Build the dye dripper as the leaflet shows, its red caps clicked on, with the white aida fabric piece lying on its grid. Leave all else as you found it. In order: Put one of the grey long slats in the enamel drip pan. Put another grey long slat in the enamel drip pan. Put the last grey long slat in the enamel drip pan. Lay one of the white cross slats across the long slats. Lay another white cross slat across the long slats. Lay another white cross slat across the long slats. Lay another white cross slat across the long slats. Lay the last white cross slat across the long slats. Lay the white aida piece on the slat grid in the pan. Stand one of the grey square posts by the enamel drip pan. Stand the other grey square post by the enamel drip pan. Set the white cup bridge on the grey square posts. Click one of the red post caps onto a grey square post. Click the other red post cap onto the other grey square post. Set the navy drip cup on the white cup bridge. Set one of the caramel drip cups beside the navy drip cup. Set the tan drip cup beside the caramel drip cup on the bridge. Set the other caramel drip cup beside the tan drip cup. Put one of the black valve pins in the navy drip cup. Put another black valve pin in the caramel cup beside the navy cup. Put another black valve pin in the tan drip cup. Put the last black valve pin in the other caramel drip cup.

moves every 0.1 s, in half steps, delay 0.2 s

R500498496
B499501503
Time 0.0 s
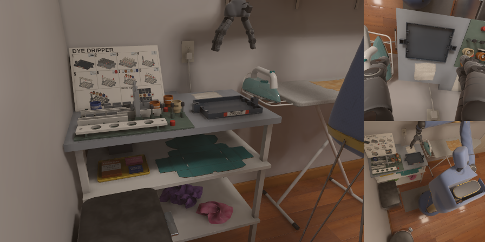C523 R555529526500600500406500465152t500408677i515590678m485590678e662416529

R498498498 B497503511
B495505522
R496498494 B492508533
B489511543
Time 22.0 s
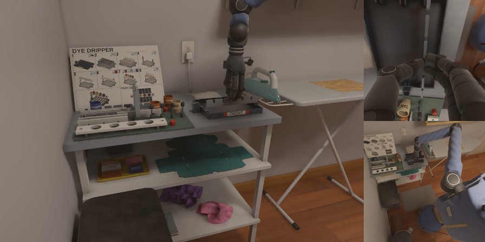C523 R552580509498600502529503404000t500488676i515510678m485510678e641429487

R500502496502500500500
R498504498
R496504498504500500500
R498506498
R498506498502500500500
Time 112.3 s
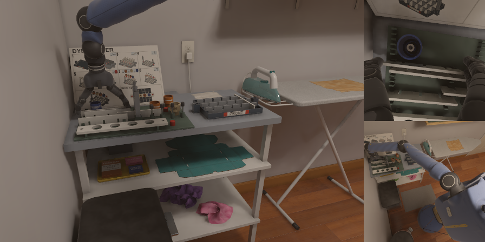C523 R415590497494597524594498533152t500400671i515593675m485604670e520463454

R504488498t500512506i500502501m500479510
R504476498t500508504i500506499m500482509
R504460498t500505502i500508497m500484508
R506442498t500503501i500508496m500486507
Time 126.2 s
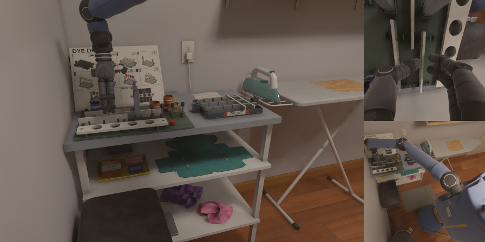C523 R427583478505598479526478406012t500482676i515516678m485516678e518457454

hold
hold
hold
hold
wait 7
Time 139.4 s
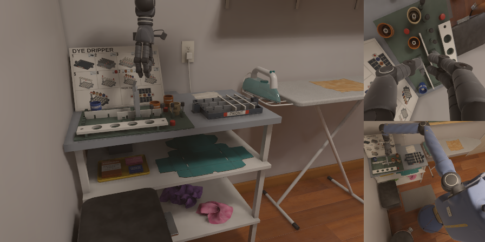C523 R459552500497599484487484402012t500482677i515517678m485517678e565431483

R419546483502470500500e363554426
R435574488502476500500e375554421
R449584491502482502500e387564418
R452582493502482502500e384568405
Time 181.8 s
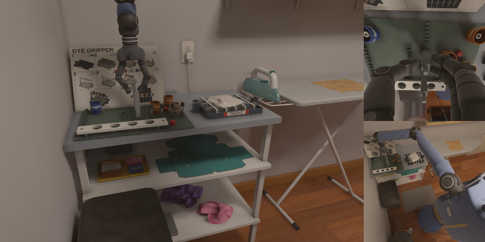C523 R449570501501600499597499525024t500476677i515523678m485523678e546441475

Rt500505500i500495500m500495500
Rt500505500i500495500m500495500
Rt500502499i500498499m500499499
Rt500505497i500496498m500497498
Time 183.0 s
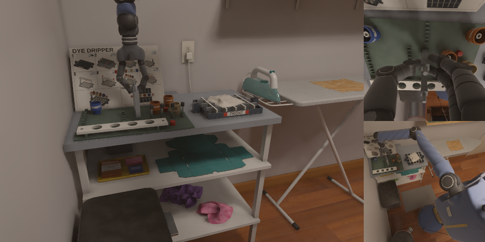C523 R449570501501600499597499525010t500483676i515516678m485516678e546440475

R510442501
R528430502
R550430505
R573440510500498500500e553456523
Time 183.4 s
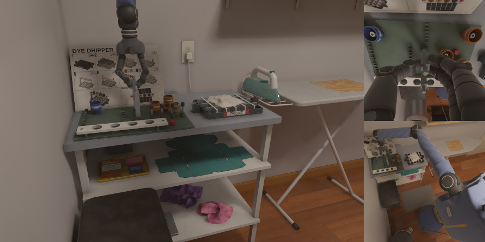C523 R449562502501600500597499525010t500483676i515516678m485516678e549437477

R587458513
R597478512498498498500
R601492516498498498500
R599500514
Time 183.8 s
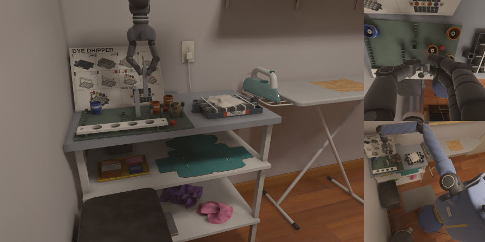C523 R463550503501600500597499526010t500483676i515516678m485516678e563424482

R601500514498498500500
R603500514e561464509
R601502514500498500500e556472507
R597510514e546474503
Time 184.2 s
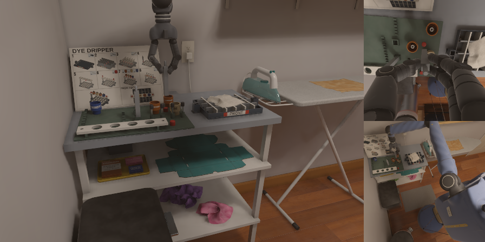C523 R484550507501600500596499527010t500483676i515516678m485516678e579411485

R589518513498498498500e536482502
R573522510498498498500
R556522507500498500500
R538518504
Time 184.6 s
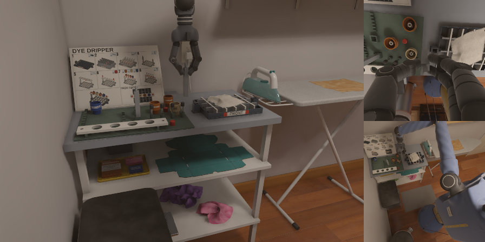C523 R504553510502600500596498529010t500483676i515516678m485516678e592404486

R524512503
hold
hold
hold
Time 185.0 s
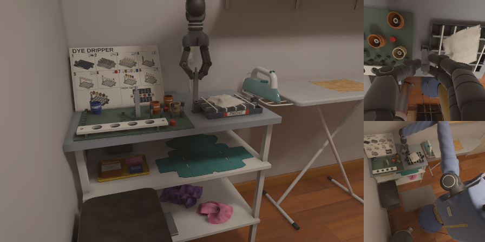C523 R513558511502600500596498529010t500483676i515516678m485516678e596402486

R502498498
hold
R502500498500502500500
R502502498500504500500
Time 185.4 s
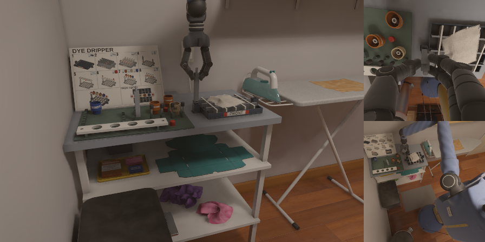C523 R514558512502600500596498529010t500483676i515516678m485516678e596402486

R502504498500506500500
R504506498500506500500
R504506498502506502500
R504504498
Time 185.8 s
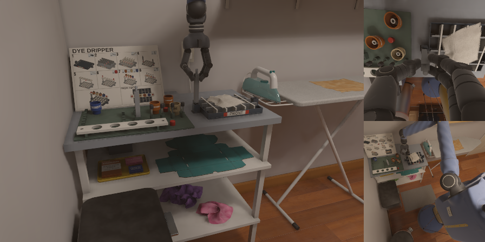C523 R514559511502600500596498526010t500483676i515516678m485516678e595403486

R504504498500502500500
R502506498
R502508498
R502508498
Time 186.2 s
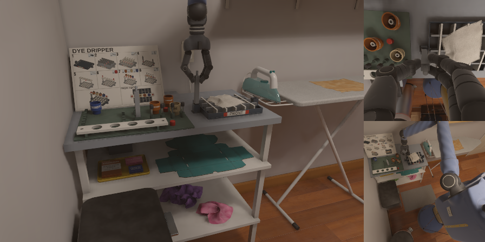C523 R514561511502600500597499524010t500483676i515516678m485516678e595403486

R502508498
R502506498
R502506498
R502508498
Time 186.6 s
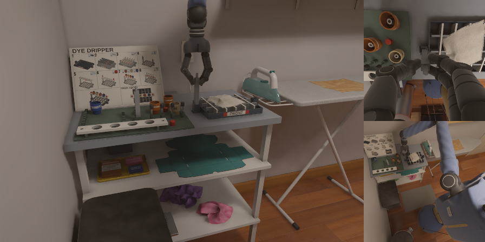C523 R514564512502600500597499524010t500483676i515516678m485516678e594404486

R502508498
R502508498
R502506498
R502506496
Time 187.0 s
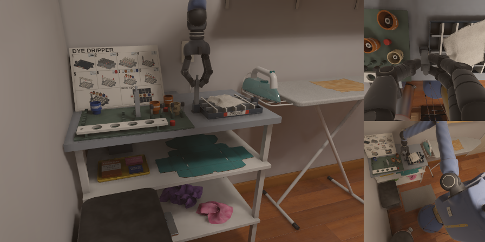C523 R514566512502600500597498524010t500483676i515516678m485516678e593405486

R502506498e490520503
R502506498
R502508498
R502506498
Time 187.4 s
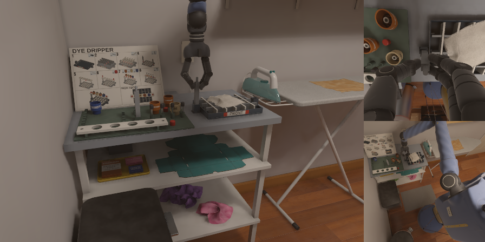C523 R514568511502600500597499524010t500483676i515516678m485516678e592407487

R502502498
hold
hold
hold
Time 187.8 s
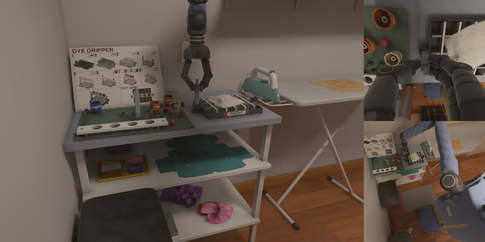C523 R514570511502600500597499524010t500483676i515516678m485516678e592408487

Rt500504499i500496499m500497499
Rt500499500i500499500m500499500
Rt500498500i500502500m500502500
Rt500497500i500503500m500503500
Rt500497500i500504500m500504500
Rt500494500i500506500m500506500
hold
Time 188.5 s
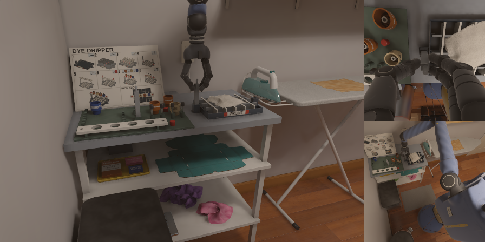C523 R514570511501600500597499524014t500480677i515518678m485517678e592408487

Rm500504500
hold
hold
hold
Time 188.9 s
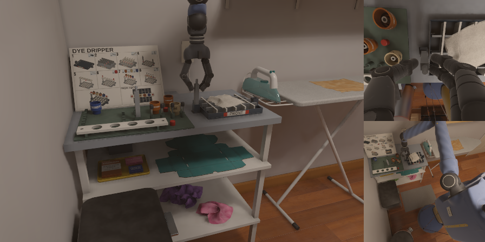C523 R514570511501600500597499524026t500475677i515524678m485523678e592408487

hold
R500486498
R500468498
R500448498500502500500
R498432494502506500500
R481426485502516502500e512490499
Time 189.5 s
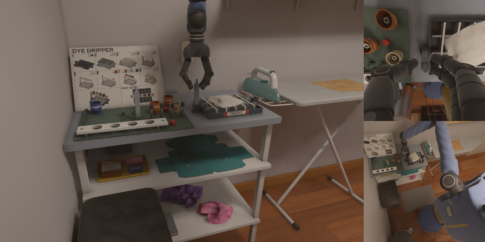C523 R514567511501600500597499524027t500475677i515524678m485524678e593406487

R457426476504532502500e500508502
R432444466504548502500
R415474459506560504500
R407496455508568506500
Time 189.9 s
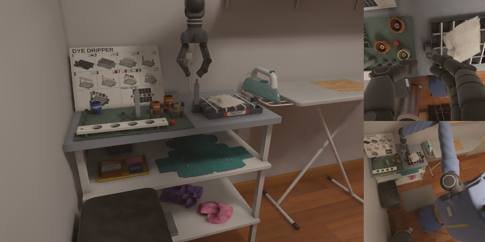C523 R509552509500600502599500511027t500475677i515524678m485524678e598402486

R405502453508570506500
R407500451506568508500e430560498
R409500451507566510500e428558494
R409498453509568512500e425554490
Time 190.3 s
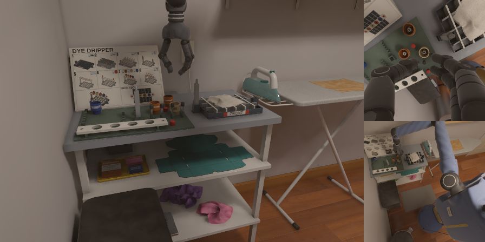C523 R490549501499600507593504463027t500475677i515524678m485524678e588410487

R413500453509568512500e423554486
R413506455507564514500
R419518459505560514500
R438530466505548512500
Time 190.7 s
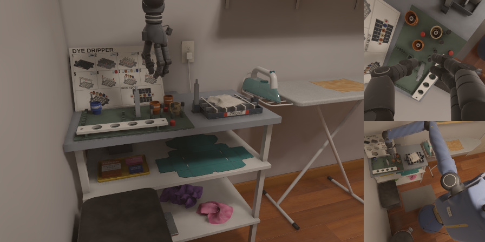C523 R470550491496599513562512423027t500475677i515524678m485524678e574421485

R463542478504532508500
R483542489502516504500
R494532494500508504500
R500518496
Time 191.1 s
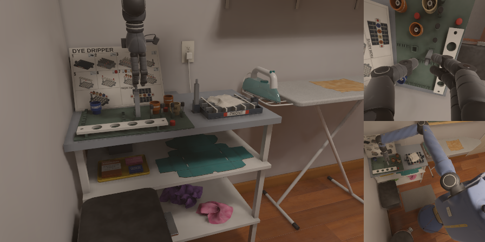C523 R456557484495598518530518406027t500475677i515524678m485524678e561430482

hold
hold
hold
R502506498
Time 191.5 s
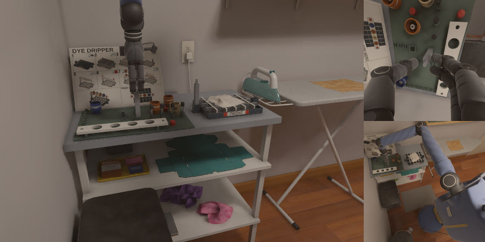C523 R454562483494598518526519405027t500475677i515524678m485524678e558431481

R502516498502500500500
R504526498
R502528500
R502520500
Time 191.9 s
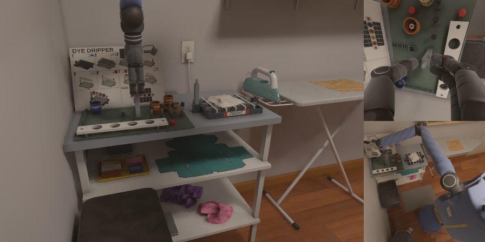C523 R454565483494598519527520406027t500475677i515524678m485524678e557432480

R504510498
hold
hold
hold
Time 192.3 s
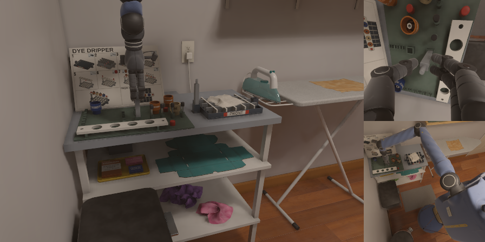C523 R454570483494598519527520406027t500475677i515524678m485524678e556433480

hold
Rt500504500i500495500m500496500
Rt500505500i500494500m500495500
Rt500505500i500494500m500495500
Rt500505500i500494500m500495500
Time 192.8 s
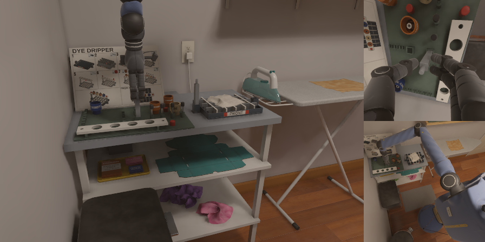C523 R454570483494598519527520406023t500476677i515522678m485522678e556433480

Rt500505500i500494500m500495500
Rt500502500i500499500m500495500
Ri500498499m500499500
Rt500505498i500495498m500497499
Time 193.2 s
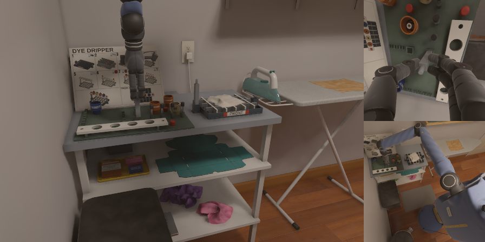C523 R454569483494598519527520406014t500481677i515517679m485517678e556433480

Rt500509496i500492497m500495497
Rt500508497i500493498m500495498
Rt500508497m500495498
Ri500493498
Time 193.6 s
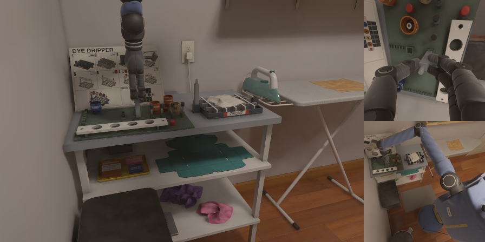C523 R454570483494598519527520406012t500482677i515516678m485516678e556433480

R502494498
R502484498
R504472498
R506454500
R510438501
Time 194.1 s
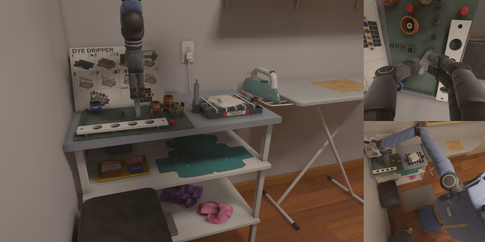C523 R454568483494598519527520406012t500482676i515516679m485516678e556433480

R524422501t500508497i500492497m500494498
R540414500t500508497
R566424504t500509497i500491497m500493498e565470520
R587444507
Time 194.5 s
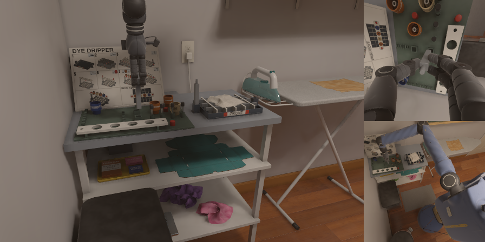C523 R457554484493598519527520406011t500482676i515516679m485516678e561429482

R601470512
R609490516i500490496
R611498518
R611500520e583460507
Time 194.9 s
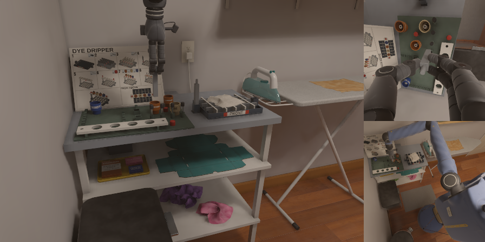C523 R476545486493598519527521406011t500483676i515516679m485516678e579420486

R612500524e584466505
R610498526498498500500e584466501
R610500528e580466497
R606504530e578470496
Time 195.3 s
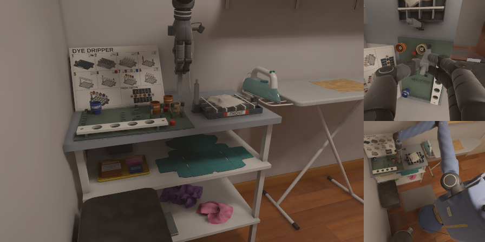C523 R500545491494598519527520406011t500483676i515516679m485516678e598410488

R604506534e578476494
R604506536e572474490
R602506540e569476488
R601506542e571484488
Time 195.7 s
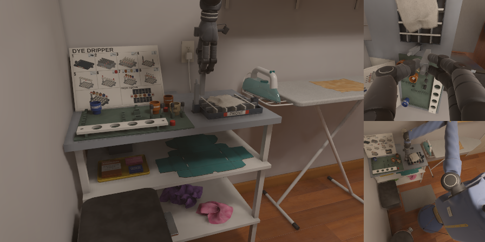C523 R522547498493598519527520406011t500483676i515516679m485516678e617402487

R601506544500498500500e567486486
R599506546e561486484
R597506550e557488485
R593504551e555494485
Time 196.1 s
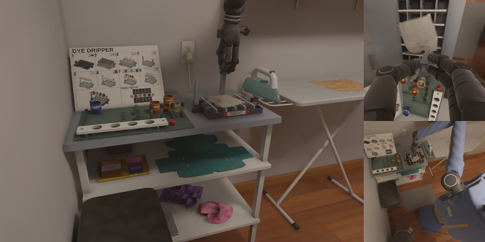C523 R544549507493598519528520406011t500483676i515516679m485516678e634396483

R591504553e551496485
R591506555e543502487
R587510557500498498500e539504490
R579514554
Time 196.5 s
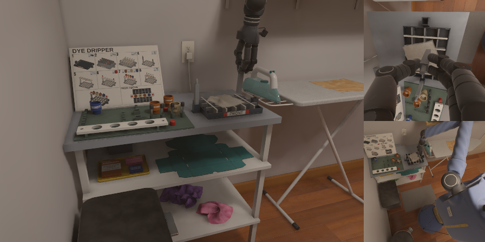C523 R565551519493598519528520406011t500483676i515516679m485516678e648393479

R565516544
R550516535
R531516524
R519514513
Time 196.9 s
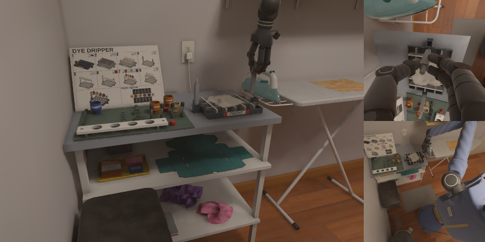C523 R581555531494598518529519406011t500483676i515516679m485516678e656393476

R508506504
hold
hold
hold
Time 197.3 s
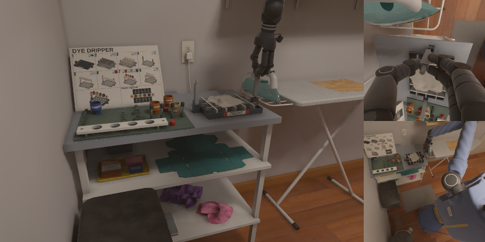C523 R585558534494598518529519406011t500483676i515516679m485516678e657395476

hold
R496498496
R494498496
hold
hold
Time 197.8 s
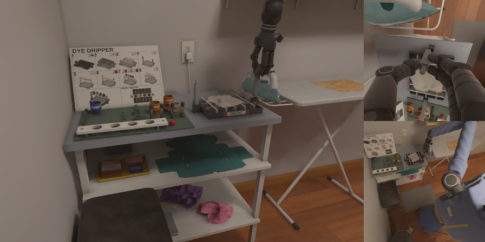C523 R585558534494598518529519406011t500483676i515516679m485516678e657395476

hold
R500498496
R500502498496504500500e494520508
R500506498492506498500
R500508500492508498500
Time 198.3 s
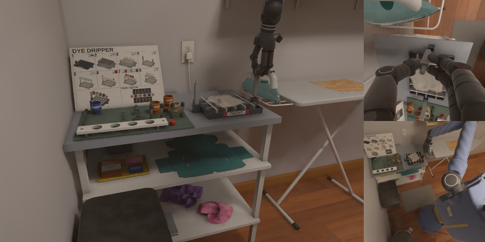C523 R585558533494598518529519406011t500483676i515516679m485516678e657395476

R500508498494506498500
R500506498
R500506496
R500508496
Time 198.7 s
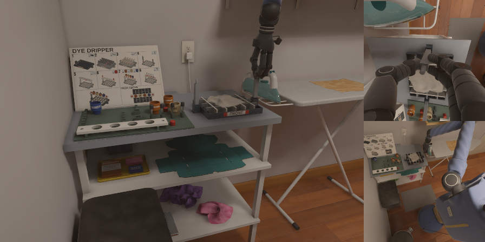C523 R585561534495599513525514404011t500483676i515516679m485516678e655398478

R500508498
R498508498
R498508496
R500506496
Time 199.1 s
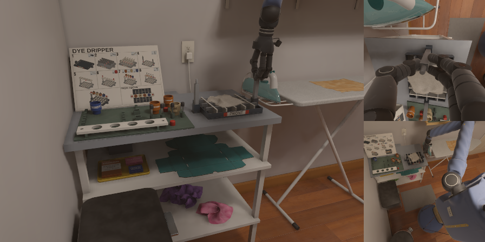C523 R585563534495599513525514404011t500483676i515516679m485516678e654399478

R500506498
R500506498
R500506496
R500508496
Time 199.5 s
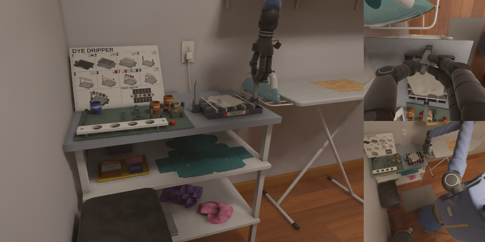C523 R585565534495599513525514404011t500483676i515516679m485516678e654400479

R500508496
R500506498
R498506498
R498508498
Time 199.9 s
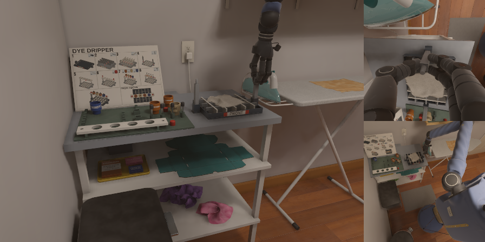C523 R585568534495599513525513404011t500483676i515516679m485516678e653402480

R498506496
hold
hold
hold
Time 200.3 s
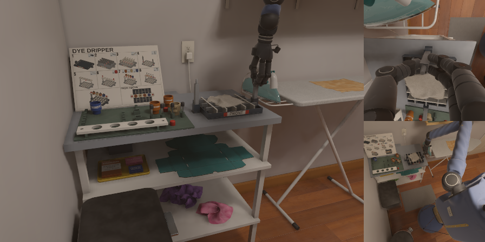C523 R585570534495599513525514404011t500483676i515516679m485516678e652403480

hold
R500498498t500505498i500494498m500495498
Rt500501500i500499500m500499500
Rt500499500i500501500m500501500
Rt500498500i500503500m500503500
Rt500497500i500504500m500504500
Rt500494500i500507500m500507500
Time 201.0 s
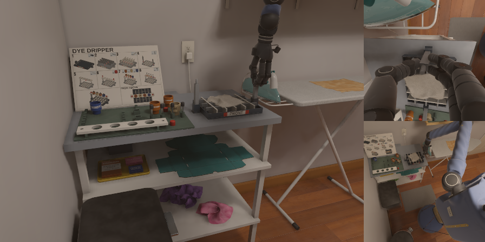C523 R585570534495599513525514404013t500481677i515517679m485517678e652403480

Rt500486500i500514499m500515500
Rt500479500i500520499m500521500
Rt500483500
hold
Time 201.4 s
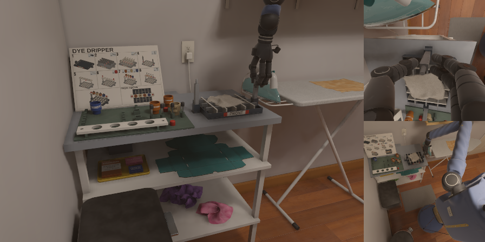C523 R585570534495599513525514404033t500471677i515527678m485527678e652403480

hold
hold
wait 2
R500488498e498508502
R498470496e498498500
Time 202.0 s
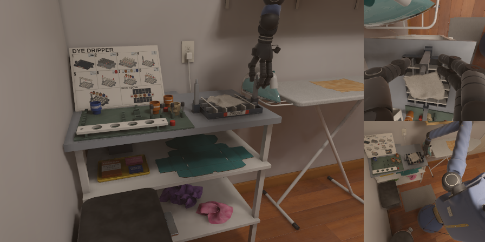C523 R585570534495599513525514404060t500458677i515541678m485541678e652403480

R496452494e500482496
R492434492e500470492
R479426485e494466492
R452430473498500500500e478472499
